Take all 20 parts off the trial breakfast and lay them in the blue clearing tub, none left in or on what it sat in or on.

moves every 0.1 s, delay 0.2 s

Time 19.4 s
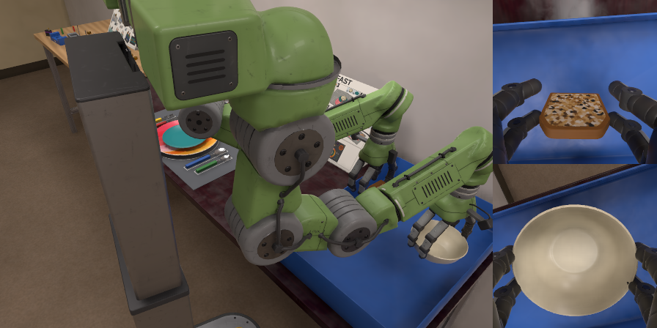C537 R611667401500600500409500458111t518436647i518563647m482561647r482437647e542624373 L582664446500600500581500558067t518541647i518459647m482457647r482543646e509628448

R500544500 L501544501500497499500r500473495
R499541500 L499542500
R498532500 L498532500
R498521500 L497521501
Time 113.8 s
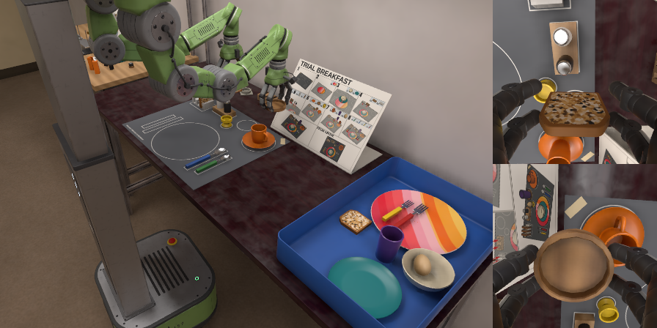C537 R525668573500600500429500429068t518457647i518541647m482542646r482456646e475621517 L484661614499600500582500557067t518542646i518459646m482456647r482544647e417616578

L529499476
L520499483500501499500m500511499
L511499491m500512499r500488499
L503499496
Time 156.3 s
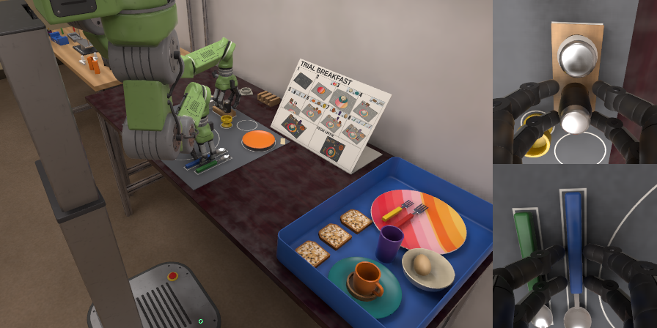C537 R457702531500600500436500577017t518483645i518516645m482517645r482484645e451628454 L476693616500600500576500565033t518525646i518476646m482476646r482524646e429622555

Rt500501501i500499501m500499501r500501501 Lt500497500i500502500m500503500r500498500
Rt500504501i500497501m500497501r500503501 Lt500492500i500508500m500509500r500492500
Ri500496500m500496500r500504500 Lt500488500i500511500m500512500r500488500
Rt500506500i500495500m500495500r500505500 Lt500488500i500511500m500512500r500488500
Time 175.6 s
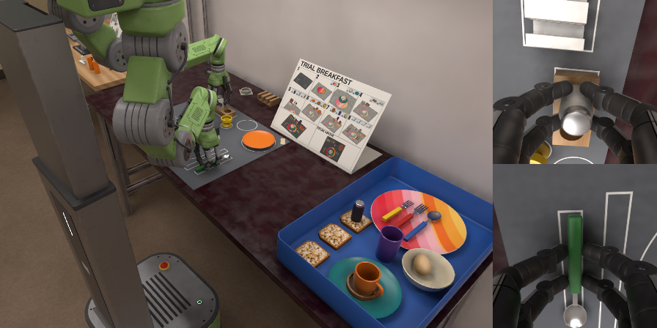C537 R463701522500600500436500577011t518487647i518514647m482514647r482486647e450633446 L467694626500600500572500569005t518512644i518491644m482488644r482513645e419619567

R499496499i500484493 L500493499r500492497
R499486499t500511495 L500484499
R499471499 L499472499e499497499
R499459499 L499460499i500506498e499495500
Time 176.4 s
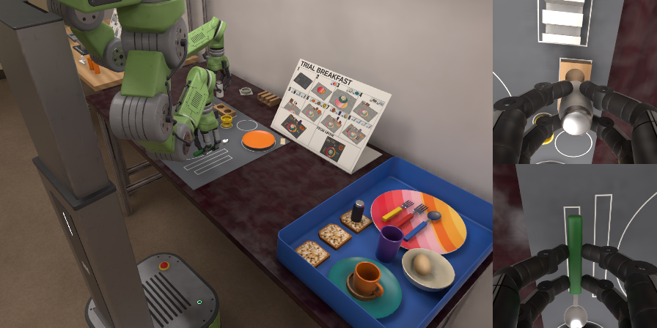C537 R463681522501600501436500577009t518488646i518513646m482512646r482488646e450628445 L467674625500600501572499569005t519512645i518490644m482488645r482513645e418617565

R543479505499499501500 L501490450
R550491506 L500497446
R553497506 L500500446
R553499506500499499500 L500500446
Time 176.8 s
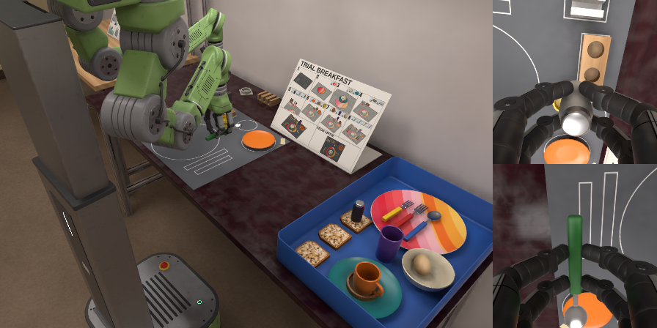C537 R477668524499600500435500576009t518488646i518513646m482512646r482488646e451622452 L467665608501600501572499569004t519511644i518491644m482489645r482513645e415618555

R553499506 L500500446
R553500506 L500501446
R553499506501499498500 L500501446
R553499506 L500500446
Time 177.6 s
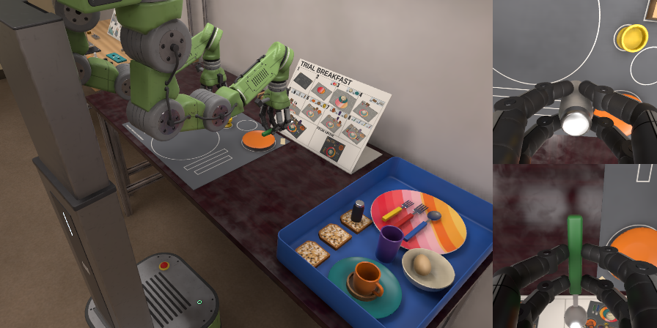C537 R525668530498600499434500575009t518488646i518513646m482512646r482488646e472621473 L468665562501600501572499569004t519511644i518491644m482489645r482513645e402626530

R540499505e528496514 L499500446
R528499504 L498501446m500511495
R515498502 L498500447
R506498501 L499499450
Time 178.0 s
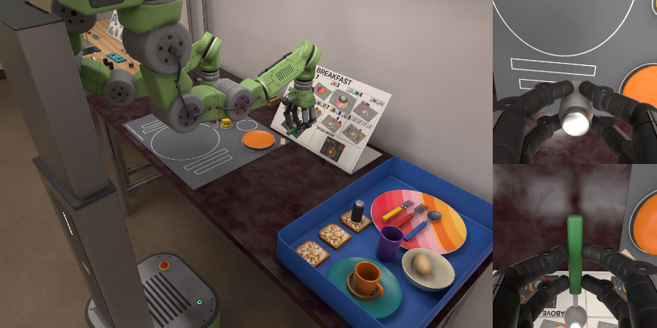C537 R544669532499600499433500574009t518488646i518513646m482513646r482488646e487617481 L468665538500600501572499569004t518511644i518491644m482489645r482513645e397628523

L499501459
R498499500 L499501471
R498499500 L499500483
Lt500497499i501506497m501508496r501490495e493482499
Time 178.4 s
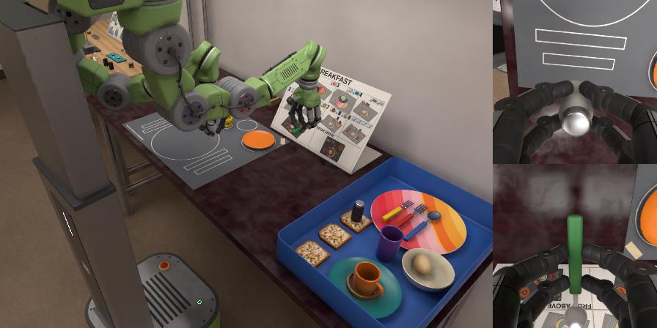C537 R547668532500600500433500574009t518488646i518513646m482513646r482488646e490616483 L468665519500600501572499569004t518511644i518491644m482489645r482513645e396629519

Lt500499500i501504499m501506498r501492497
hold
L498499499499500499500
Le494481500
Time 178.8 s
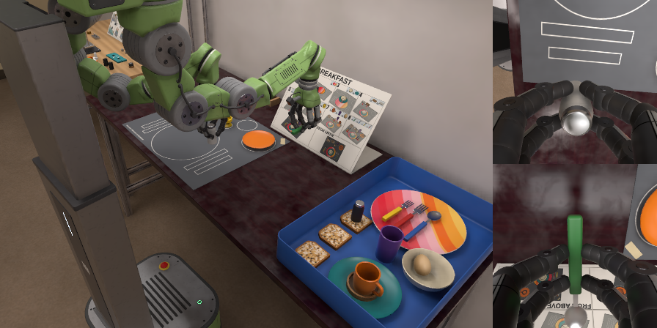C537 R547668533500600500433500574009t518488646i518513646m482513646r482488646e489616483 L468665516500600500572500569005t519512645i518490645m482488645r482513645e396629518

L499500500500500500500i501505498m501506497r501492497
L499500500i501505498m501506497r501492497 B500498500
Li501505498m501506497r501492497 B500493499
Li501505498m501506498r501492497 B499486499
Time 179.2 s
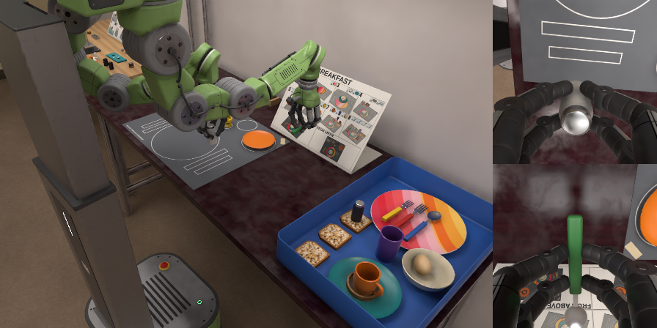C537 R547668533500600500433500574009t518488646i518513646m482513646r482488646e489616483 L468665516500600500572500569006t519512645i518490645m482488645r482513645e396630519

Lm501506498r501492497 B498479498
Li501505498m501506498r501492497 B498472497
Li501505498m501506498r501492497 B498465497
Li501505498m501506498r501492497 B497460497
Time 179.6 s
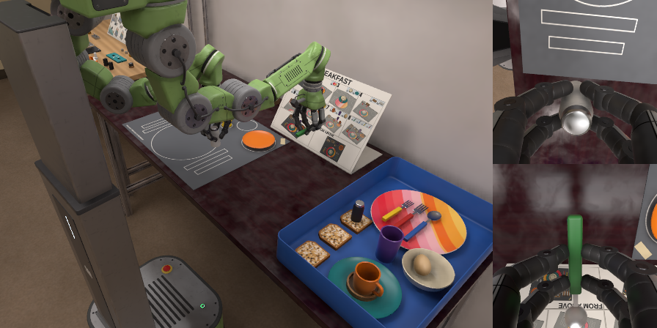C537 R552668527500600499433501574009t518488646i518513646m482513646r482488646e493616478 L472665511501600499573500569006t519512645i518490645m482488645r482513645e399630514

Li501505498m501506498r501492497 B497455496
Li501505498m501506497r501492497 B497450495
Li501505498m501506497r501492497 B496446495
Li501505498m501506497r501492497 B496442495
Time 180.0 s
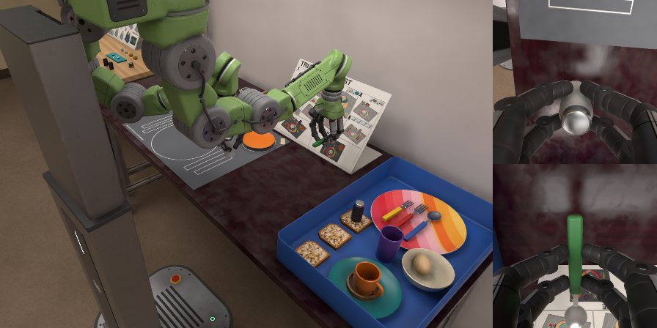C537 R565668511500600500434500575009t518488646i518513646m482513646r482488646e504616464 L485665496500600500573500568006t519512645i518490645m482488645r482513645e411630501

Li501505498m501506498r501492497 B496440494
Li501505498m501506498r501492497 B496439494
Li501505498m501506498r501492497 B495439494
Li501505498m501506498r501492497 B495439495
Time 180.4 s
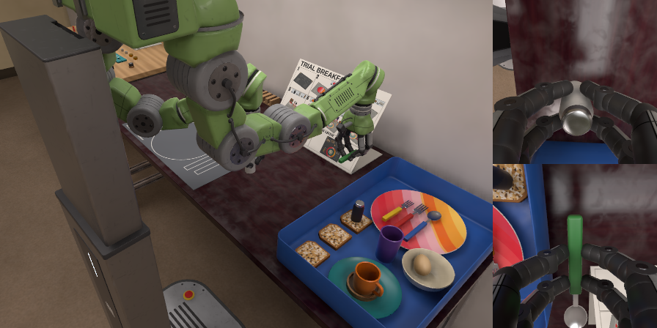C537 R582668488500600500435500576009t518488646i518513646m482513646r482488646e521616443 L503665474500600500574500567006t519512645i518490645m482488645r482513645e428630482

Li501505498m501506498r501492497 B496440495
Li501505498m501506498r501492497 B496441495
Li501505498m501506498r501492497 B496444494
Li501505498m501506498r501492497 B497449495
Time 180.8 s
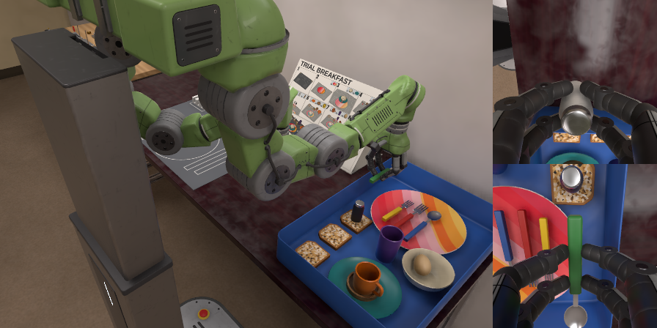C537 R600668464500600500437500577009t518488646i518513646m482513646r482488646e538616420 L520665452500600500576500566006t519512645i518490645m482488645r482513645e446630460

Li501505498m501506498r501492497 B497453496
Li501505498m501506498r501492497 B497458496
Li501505498m501506498r501492497 B497464496
Ri500484493r500514494 Li501505498m501506498r501492497 B498470497
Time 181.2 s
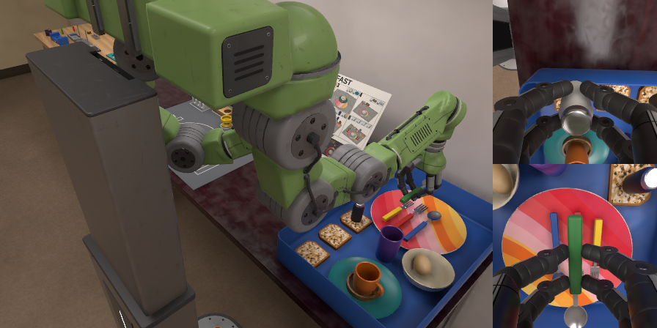C537 R615669444500600500438500578009t518488646i518513646m482512646r482488646e552616400 L535665433500600500576500564006t519512645i518490645m482488645r482513645e461630442

Li501505498m501506498r501492497 B498476498
Li501505498m501506498r501492497 B499483499
Li501505498m501506497r501492497 B500491499
Li501505498m501506497r501492497
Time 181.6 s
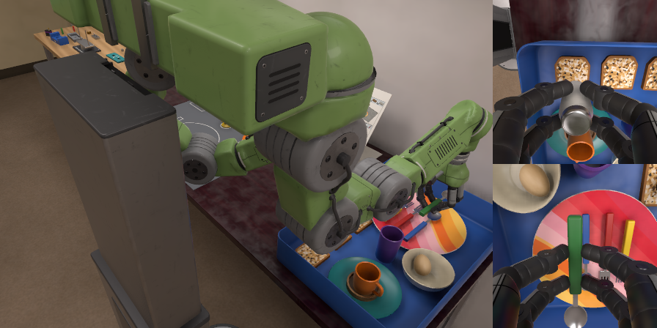C537 R623669433500600500438500579009t518488646i518513646m482512646r482488646e560616388 L542665422500600500577500564006t519512645i518490645m482488645r482513645e469630431

Li501505498m501506497r501492497
Li501505498m501506498r501492497
Li501505498m501506498r501492497
Li501505498m501506498r501492497
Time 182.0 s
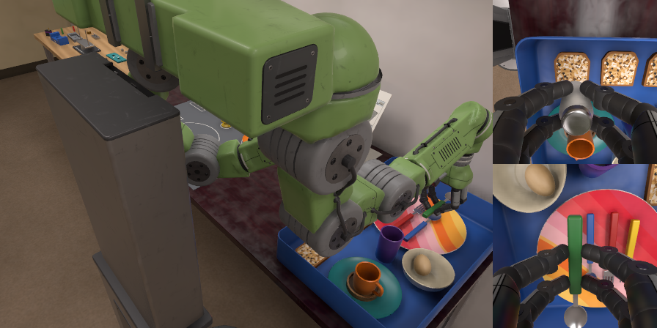C537 R623668432500600500439500579009t518488646i518513646m482512646r482488646e562616387 L543665422500600500577500564006t519512645i518490645m482488645r482513645e471630429

Li501505498m501506498r501492497
Li501505498m501506498r501492497
Li501505498m501506498r501492497
Li501505498m501506498r501492497
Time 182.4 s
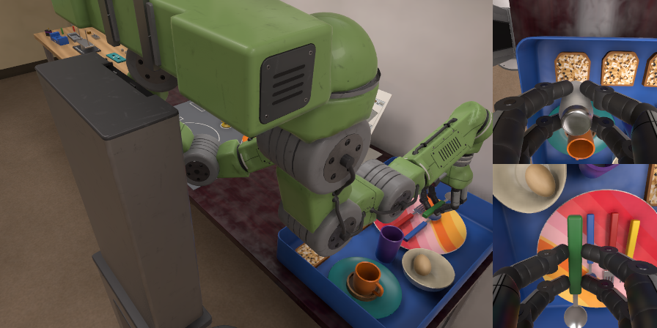C537 R623668432500600500439500579009t518488646i518513646m482512646r482488646e562616386 L543665421500600500577500564006t519512645i518490645m482488645r482513645e471630429

Li501505498m501506498r501492497
R501500501 L499502499i501505498m501506498r501492497
R506505504 L499510498i501505498m501506498r501492497
R511512507 L499521498i501505498m501506498r501492497e496508500
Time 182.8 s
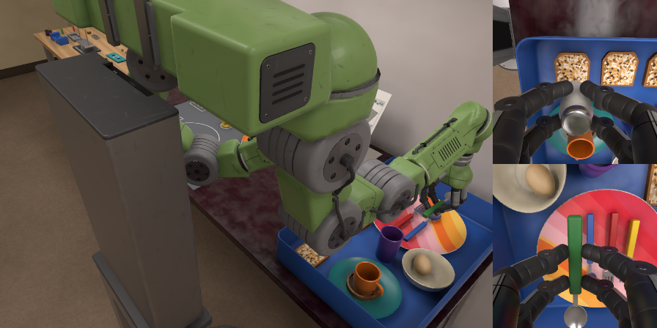C537 R623668432500600500439500579009t518488646i518513646m482512646r482488646e562616386 L543665422500600500577500564006t519512645i518490645m482488645r482513645e471630429

R515522509 L500532499i501505498m501506498r501492497
R513531509 L499538499t499497499i501506497m501508497r501490496
R507539506 L499540499t499496498i501508496m501509496r501488495
R502542502 L498535500t499494497i501510495m501511495r501487494
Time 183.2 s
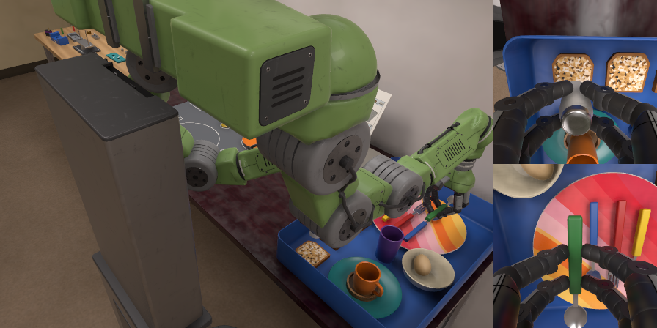C537 R629676435499600499439500579009t518488646i518513646m482512646r482488646e566616390 L543676421500600500577500564006t519512645i518490645m482488645r482513645e470634429

R499540499 L498525500t500495498i501509496m501511495r501487494
R498533499 L498515500i501509496m501510495r501487494
R498524499 L499506499i501508497m501510496r501487495
R498514500 L499501500t499498500i501504499m501506498r501492497
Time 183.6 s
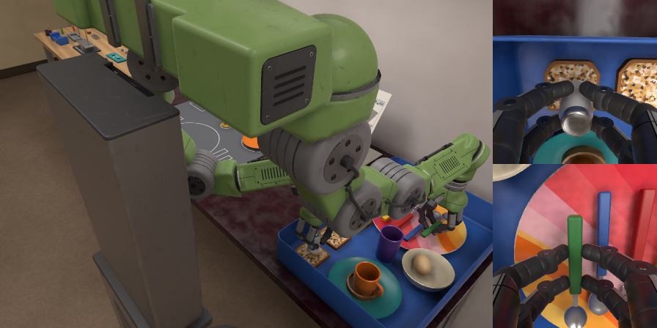C537 R631694436499600499439500579009t518488646i518513646m482512646r482488646e569619392 L543690421500600500577500564004t518511645i518491644m482489645r482513645e468641429

R499506500 Lt499499500i501504499m501505498r501492497
Li501504498m501505498r501492497
Li501505498m501506498r501492497
Lt500498499i501505498m501506498r501492497
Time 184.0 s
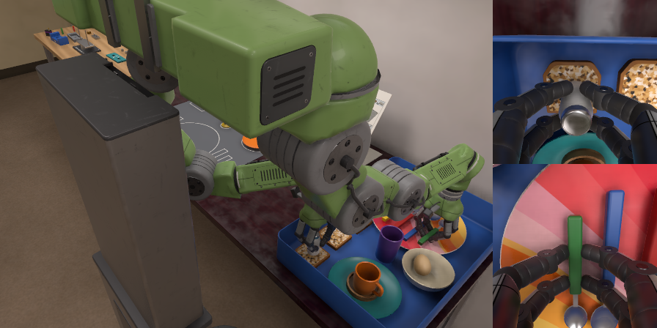C537 R631700437500600500439500579009t518488646i518513646m482512646r482488646e570620392 L543691421500600500577500564006t518512645i518490645m482488645r482513645e467641430

Li501505498m501506498r501492497
Li501505498m501506498r501492497
L498500500i501505498m501506498r501492497
Li501505498m501506497r501492497
Li501505498m501506497r501492497
Li501505498m501506498r501492497
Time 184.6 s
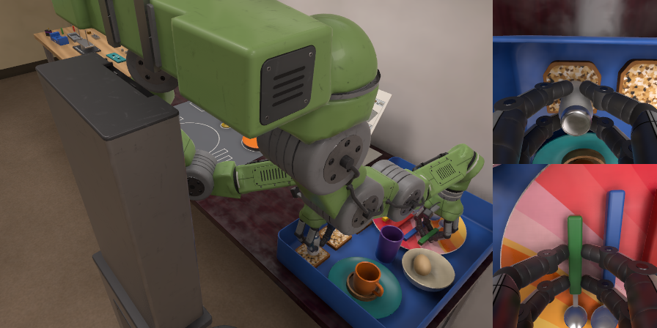C537 R631700436500600500439500579009t518488646i518513646m482512646r482488646e570621392 L543691421500600500577500564005t518512645i518490645m482488645r482513645e467641430

Li501505498m501506498r501492497
Rt500509496i500486494m500486494r500512495 Li501504498m501505498r501493497
Rt500504499i500494498m500494498r500505498 L499500500t500499500i501502499m501502499r501497499
R498500500t500499500i500501500m500501500r500499500 Lt500501500i500499500m500500499r500501500
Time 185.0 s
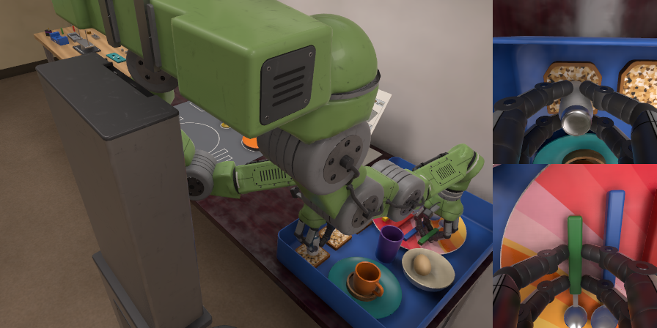C537 R631700436500600500439500579009t518488646i518513646m482512646r482488646e570621392 L543691421500600500577500564005t518512645i518490645m482488645r482513645e467641430

Rt500499500 Li500499500m500499500r500501500
R499499500t500498500i500502500m500502500r500499500 Lt500502500i500498500m500498500r500502500
R499498499t500498500i500502500m500502500r500498500 L499498500t500503500i500498500m500497500r500502500
R499497499t500495500i500504500m500505500r500496500 L499497500t500506500i500494500m500495500r500505500
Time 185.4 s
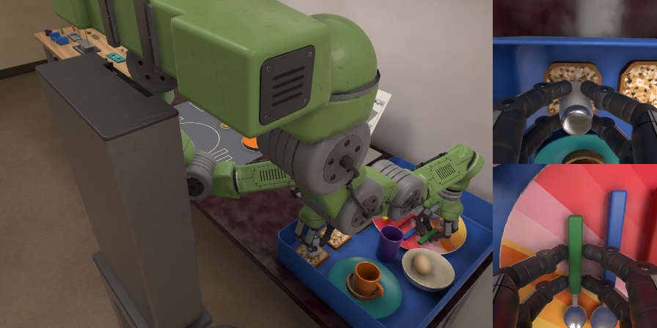C537 R630700437500600500439500579012t518487646i518515646m482514646r482486646e569621392 L543691421500600500577500564008t519513645i518489645m482487645r482514645e467641430

R499489500t500490500i500510500m500510500r500490500 L499490500t500513501i500485501m500486501r500513501
R499479500t500485500i500515500m500515500r500485500 L499480500t500517501i500480501m500482502r500518501
R498467500t500482500i500518500m500518500r500482500e500498500 L499467500t500519501i500479502m500480502r500520501e506484499
R498455500t500482500i500519500m500519500r500481500 L499456502t500516501i500482501m500483501r500517501
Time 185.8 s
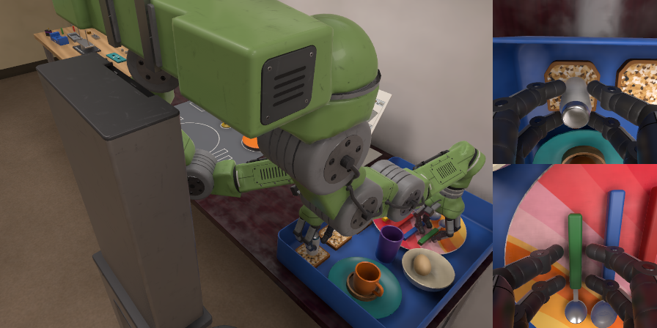C537 R631696437500600500439500579026t518479647i518521646m482520646r482480646e569620392 L543688421500600500577500564026t519522646i518480645m482479645r482522646e467641430

R495449500t500482500i500519500m500519500r500480500 L500458515500501501500t500511500r500510500
R491449500t500482500i500520500m500519500r500480500 L502468532500502501500r500505500
R476460503t500482500i500519500m500519500r500480500 L504481545501502500500
R459476505t500482500i500519500m500519500r500481500 L504493552501503500500
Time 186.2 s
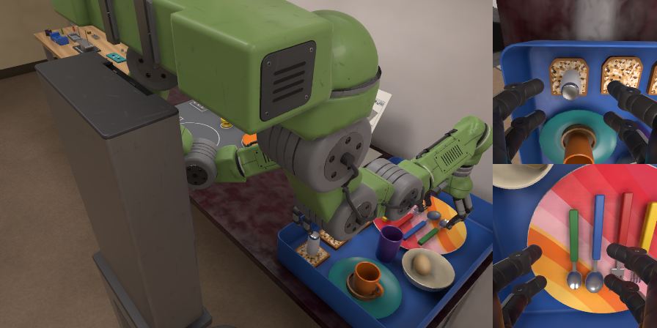C537 R629677436501600500439500579070t518457647i518543647m482542647r482457647e567619390 L543671426500600499578500563065t519541647i518460647m482460647r482541647e469633430

R449489505t500482500i500519500m500519500r500482500 L504498555501503500500i500499500
R445496506t500482499i500519499m500519499r500482499 L504499555501503500500
R444499506t500485497i500515497m500516497r500484497 L504500554501503500500
R444500506 L505500554501503500500
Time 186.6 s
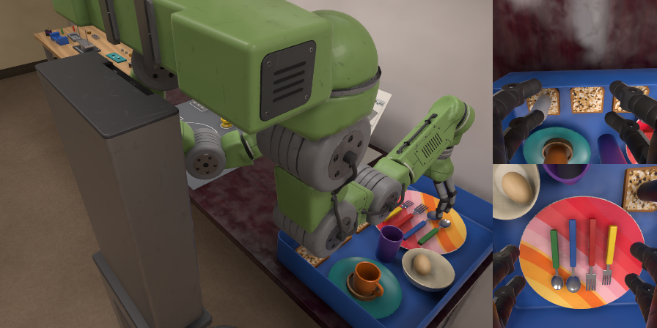C537 R612668439501600500439500579118t518433647i518567647m482566647r482434647e557619388 L546668449500600499580500560068t519542646i518459647m482459647r482541647e473628434

R447501506t500495498 L505500554501503500500
R450501505 L505500554501503500500
R460500504500500501500 L505500555502503500500
R472500502 L505499554501503499500
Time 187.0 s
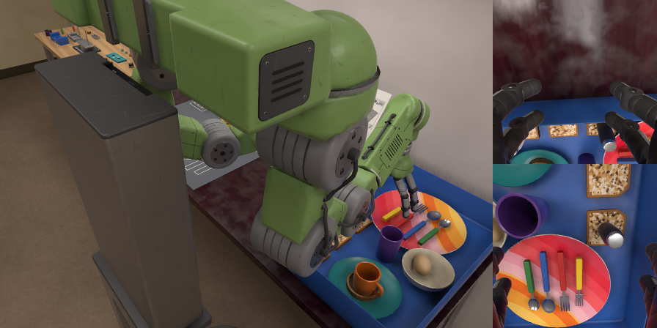C537 R588667441501600500439501579126t518421644i518579644m482578644r482421644e542622383 L548668472499600499583501556068t519542646i518458647m482459647r482541647e479626441

R485501501 L505499552501503499500
L505500549
L504500539502502499500
R499500499 L502499526
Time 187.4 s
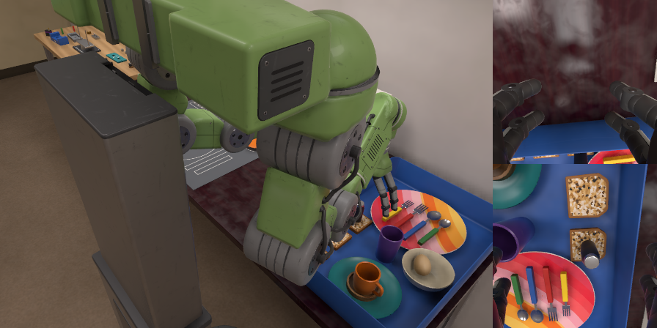C537 R578668442501600500439500579126t518420644i518579644m482579644r482421644e536623379 L550668496499600499585501552068t519542646i518458647m482459647r482542647e488622452

L500499513
hold
Re500494500 Le501488499
Le501487499
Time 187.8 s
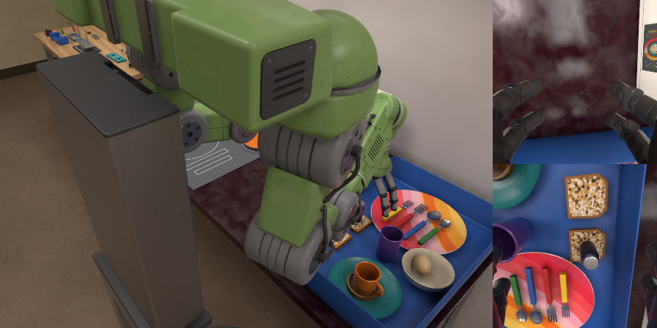C537 R578668442500600500439500579126t518420644i518579644m482579644r482421644e536623380 L551668506500600500586500551068t519542646i518458647m482459647r482542647e492620459

L500499499500500500500
hold
hold
hold
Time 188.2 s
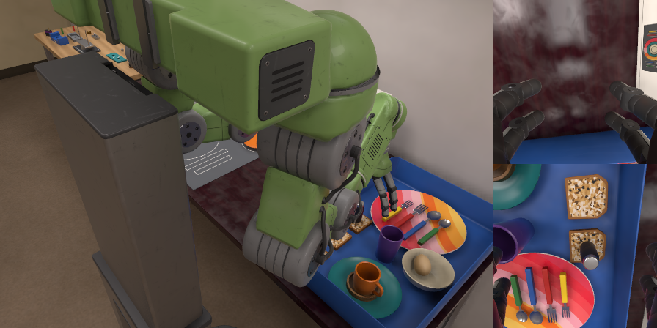C537 R578668442500600500439500579126t518420644i518579644m482579644r482421644e536621379 L551668506500600500586500551068t519542646i518458647m482459647r482542647e491619459

hold
Le501490501
hold
hold
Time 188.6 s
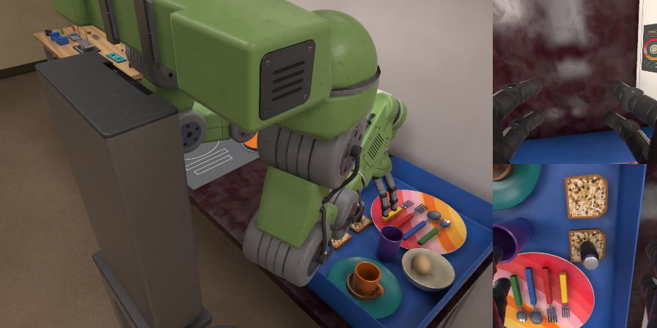C537 R578668442500600500439500579126t518420644i518579644m482579644r482421644e536621379 L551668506500600500586500551068t519542646i518458647m482459647r482542647e491619459

hold
hold
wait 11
B501502500
B502508502
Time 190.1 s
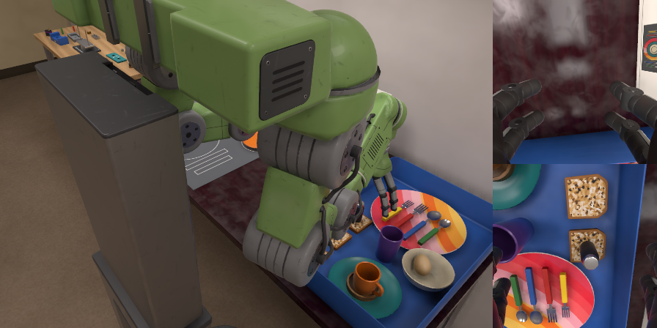C537 R578668442500600500439500579126t518420644i518579644m482579644r482421644e536621379 L551668506500600500586500551068t519542646i518458647m482459647r482542647e491618459

B504515503
B507523505
R497499503 B510531507
B512538508
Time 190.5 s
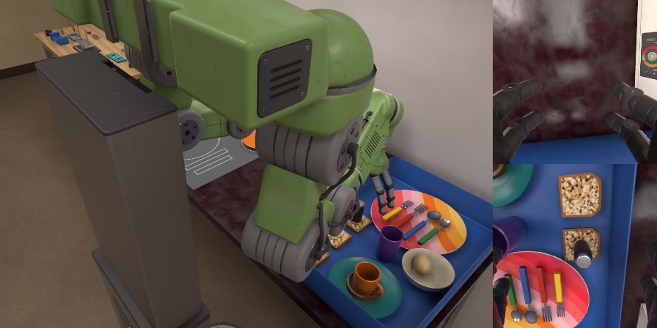C537 R577668446500600501438500579126t518420644i518579644m482579644r482421644e535621383 L549668510500600501586500551068t519542646i518458647m482459647r482542647e490618462

B513544509
B514549510
B515553512
B517557513
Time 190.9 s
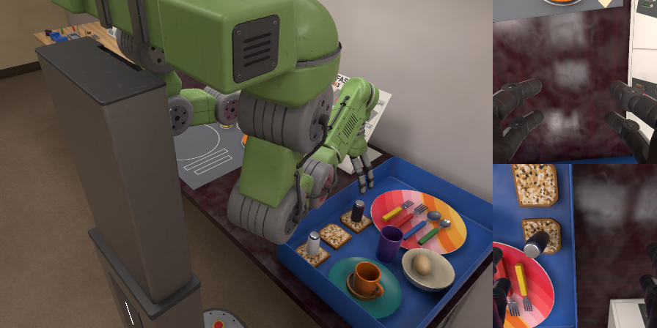C537 R567668467500600500436500577126t518420644i518579644m482579644r482421644e528621400 L538668530500600500584500554068t519542646i518458647m482459647r482542647e481618478

B518560513
L499500501 B518562513
B518563513
B519564514
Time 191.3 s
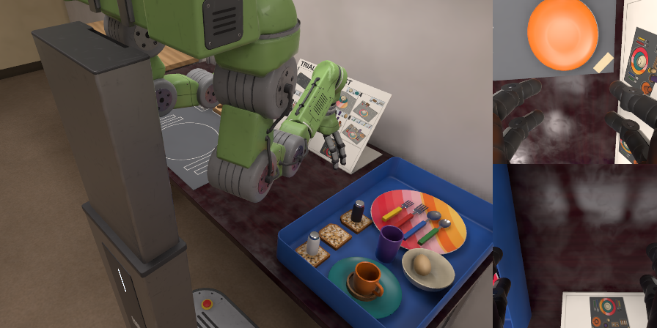C537 R553668494500600500433500574126t518420644i518579644m482579644r482421644e516621425 L521668556500600500582500557068t519542646i518458647m482459647r482542647e467618502

B519563514
B518560513
B517557512
B516553511
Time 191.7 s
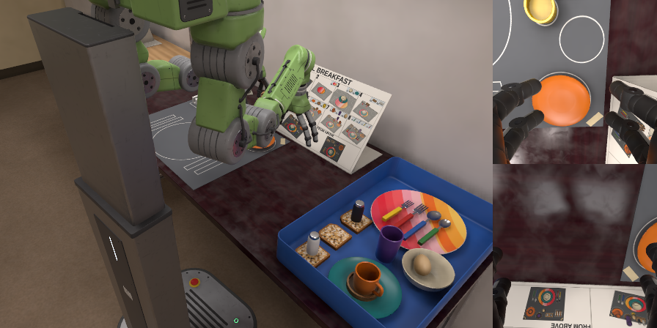C537 R535668525500600500430500571126t518420644i518579644m482579644r482421644e502621454 L501668585500600500580500560068t519542646i518458647m482459647r482542647e449618528

B514549510
B512544510
B511538509
B510531507
